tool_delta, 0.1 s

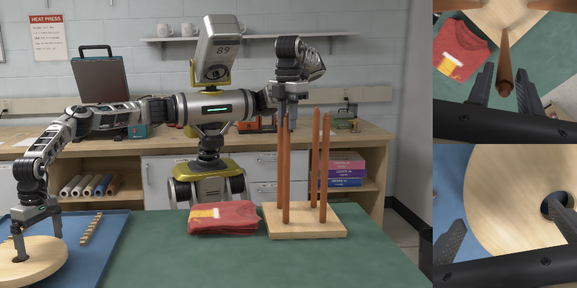R -481 500 932, 0 100 0, -42 0 -91, 107. L 192 225 1069, 0 100 0, 54 0 -84, 29. Base. Camera 553, -1 25 97, 100 3 0

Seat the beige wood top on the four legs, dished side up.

R501501511 L500500500500500440500
